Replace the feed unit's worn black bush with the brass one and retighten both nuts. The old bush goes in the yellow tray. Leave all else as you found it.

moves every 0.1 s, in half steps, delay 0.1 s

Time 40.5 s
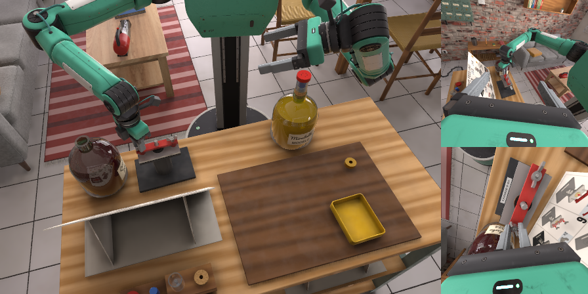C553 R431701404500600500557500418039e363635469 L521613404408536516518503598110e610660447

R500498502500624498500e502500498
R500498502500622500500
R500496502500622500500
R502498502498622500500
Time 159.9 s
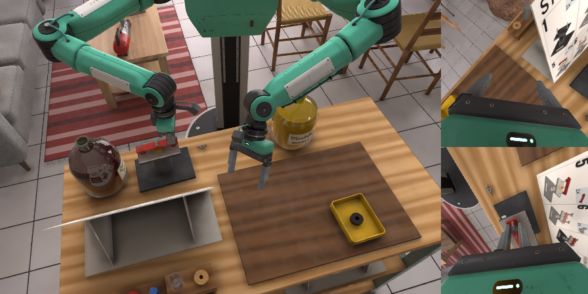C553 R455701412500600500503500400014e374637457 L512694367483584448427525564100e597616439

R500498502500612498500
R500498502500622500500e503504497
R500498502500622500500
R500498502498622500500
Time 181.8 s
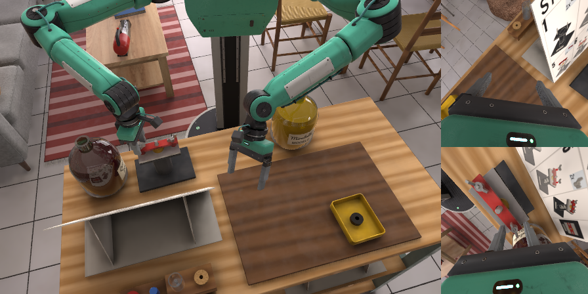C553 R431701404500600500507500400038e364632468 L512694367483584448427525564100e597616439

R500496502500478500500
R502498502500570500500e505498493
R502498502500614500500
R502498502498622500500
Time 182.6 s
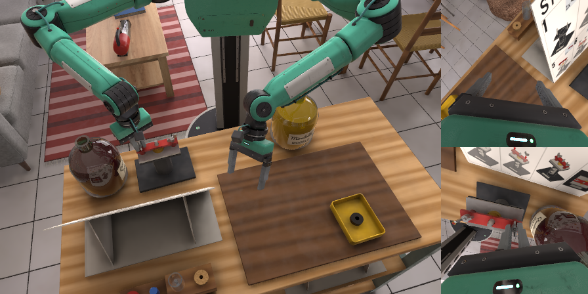C553 R431701404500600500411500454014e364633468 L512694367483584448427525564100e597616439

R503498503498622498500e503500495
R505498503500622498500
R505498503500622500500
R505498503500620500500
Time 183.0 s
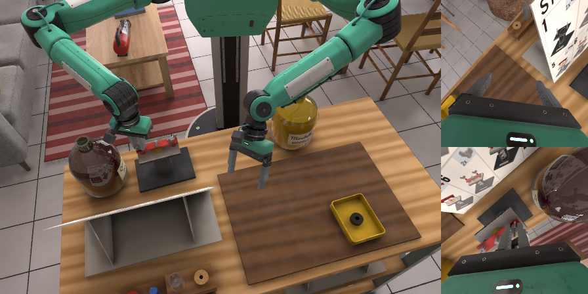C553 R431701404500600500409500541014e364633468 L512694367483584448427525564100e597616439

R505498503498622498500e502500498
R505498503498622498500
R505498503500620498500
R507498503500612498500e503500495
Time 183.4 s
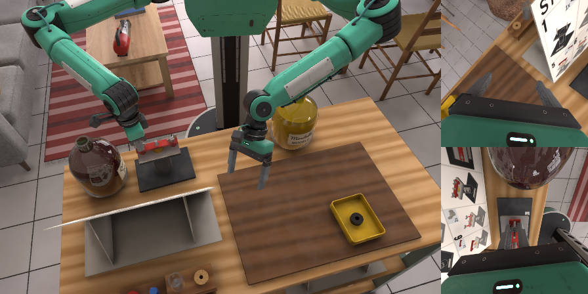C553 R430701404500600500475500597014e364633468 L512694367483584448427525564100e597616439

R507498503500572498500
R507498503500526500500
hold
hold
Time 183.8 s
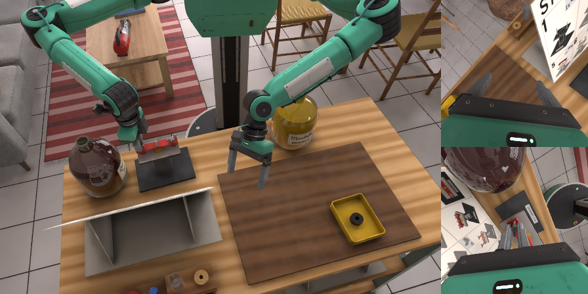C553 R430701404499600500507500600014e364633468 L512694367483584448427525564100e597616439

R507498503500450498528
R506498501500400498500
R504498501500378500500
R500498502500378502500e503496495
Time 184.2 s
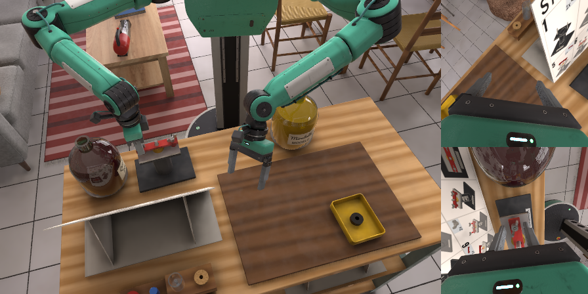C553 R431701404500600500451500587042e364633468 L512694367483584448427525564100e597616439

R501498504500378500500
R501496504500378500500
R500498502500378500500
R502498502500378502500e503498495
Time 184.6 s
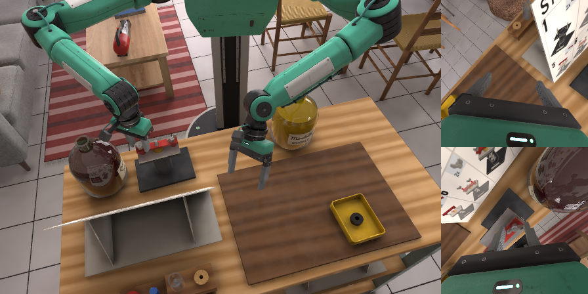C553 R431701404500600500401500516042e364633468 L512693367483584448427525564100e597616439

R502498502500378502500
R502496502500380500500
R500498502500380500500e503498495
R501498504500378500500
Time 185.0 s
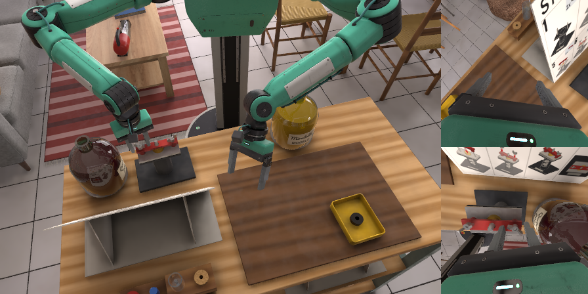C553 R431701404500600500426500433042e364632468 L512694367483584448427525564100e597616439

R503498503500378500500
R502498502500380502496
R502498502500380502500e505498493
R502498502502394502462
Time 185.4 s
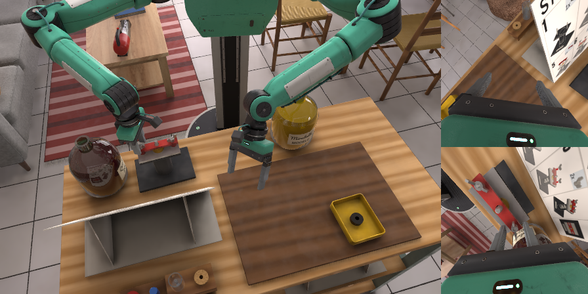C553 R431701404500600500506500400038e364632468 L512694367483584448427525564100e597616439

R502496502500476500500
R500498502500568500500
R500498502500614498500e503500495
R500496502498622500500
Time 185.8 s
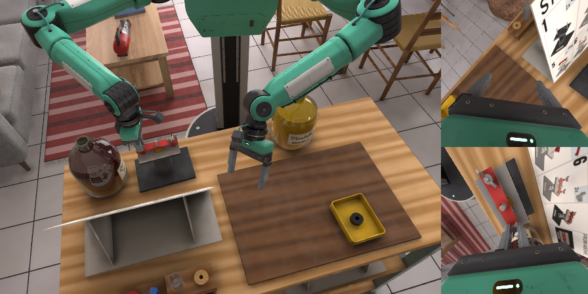C553 R431701404500600501481501402014e364632468 L512694367483584448427525564100e597616439

R500498502498622500500
R502498502498622500500
R503496503498622500500e503498495
R503496503498622500500
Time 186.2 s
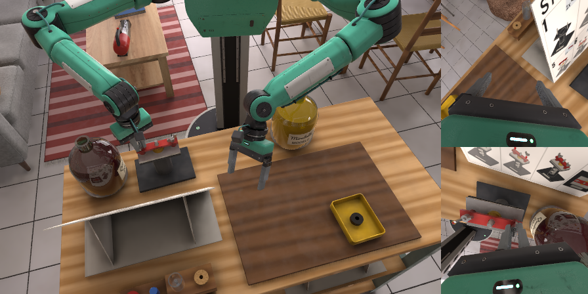C553 R431701404500600500411500454014e364633468 L512694367483584448427525564100e597616439

R503496503498622500500
R503496503498622500500e503500495
R503496503498622500500
R503498503500620500500
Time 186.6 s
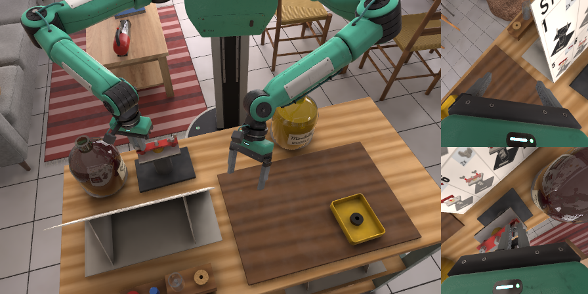C553 R431701404500600500409500541014e364633468 L512694367483584448427525564100e597616439

R503496503500622498500
R505496503498622498500e502500498
R505496503498622500500
R505498503500604500528
